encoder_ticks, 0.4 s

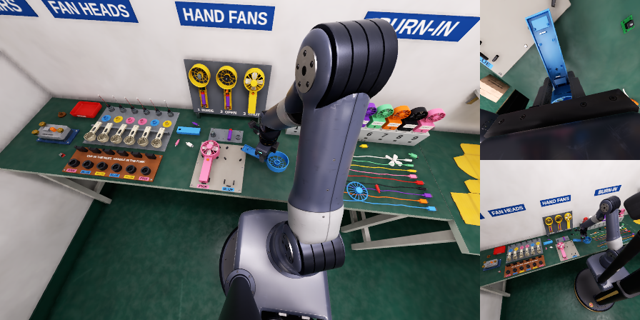R joints -16 37 108 -1 35 -50, 411 102 85, 0 -1 -100, 92 -39 0, 33. Torso joints 535. Base. Camera 7 162 743, 49 6 -87, 11 -99 0
1861,2465,3274,2041,2452,1479,33,535,0,0,2048

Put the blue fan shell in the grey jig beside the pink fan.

1782,2476,3251,2048,2464,1188,30,535,0,0,2048
